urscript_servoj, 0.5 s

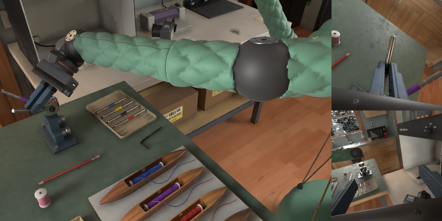R joints 5 30 30 135 -116 62 -11, 641 -461 322, 93 36 -7, 36 -93 2, 110. L joints 87 1 -103 41 -142 82 113, 1143 67 155, 57 64 -51, 81 -55 22, 9. Torso joints 643. Camera 807 680 643, -2 -77 -64, -100 2 0
servoj([0.0875, 0.5270, 0.5248, 2.3513, -2.0277, 1.0824, -0.1985]) # right
rq_move(0) # right
servoj([1.5225, 0.0258, -1.7983, 0.7205, -2.4840, 1.4364, 1.9766]) # left
rq_move(234) # left
set_torso([0.643])

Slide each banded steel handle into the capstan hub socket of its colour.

servoj([0.0892, 0.5275, 0.5231, 2.3524, -2.0296, 1.0832, -0.1962]) # right
servoj([1.5218, 0.0276, -1.7991, 0.7260, -2.4842, 1.4394, 1.9794]) # left
rq_move(200) # left
